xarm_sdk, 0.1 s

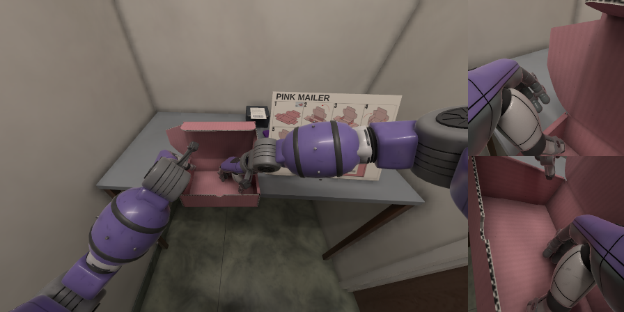R 518 35 17, 1 1 -100, 61 79 1, 62, tips 14 6 124, 20 83 125, 4 83 125, -13 85 122. L 538 195 94, 59 -21 -78, -43 -90 -9, 49, tips 16 -11 124, 21 -78 124, 4 -73 124, -13 -71 122. Base. Head 4 44. Camera 183 5 475, 72 4 -69, 6 -100 0
right.set_servo_cartesian([518.3, 35.2, 16.8, 179.4, -0.1, 142.4])
right.set_gripper_position(552)
right.move_thumb(14.1, 6.0, 123.9)
right.move_index(20.4, 83.3, 125.4)
right.move_middle(3.8, 83.4, 124.8)
right.move_ring(-12.8, 84.6, 121.7)
left.set_servo_cartesian([537.9, 195.5, 93.7, -173.7, -38.4, -29.8])
left.set_gripper_position(437)
left.move_thumb(15.8, -11.3, 124.1)
left.move_index(20.7, -78.4, 123.6)
left.move_middle(3.5, -73.0, 124.0)
left.move_ring(-12.6, -70.9, 122.0)
base.move(0.0, 0.0, 0.0)
head.move(3.5, 43.9)

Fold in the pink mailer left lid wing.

right.set_servo_cartesian([516.1, 31.0, -3.2, 180.2, 0.0, 142.2])
right.set_gripper_position(419)
right.move_thumb(15.1, 13.0, 123.9)
right.move_index(21.4, 81.3, 125.4)
right.move_middle(3.7, 84.1, 125.6)
right.move_ring(-12.7, 84.8, 121.8)
left.set_servo_cartesian([531.5, 205.5, 107.7, -175.1, -38.6, -37.4])
left.set_gripper_position(697)
left.move_thumb(14.8, 6.7, 124.1)
left.move_index(20.7, -92.4, 124.6)
left.move_middle(3.5, -92.0, 125.0)
left.move_ring(-12.6, -86.9, 122.0)
base.move(0.0, 0.2, 0.0)
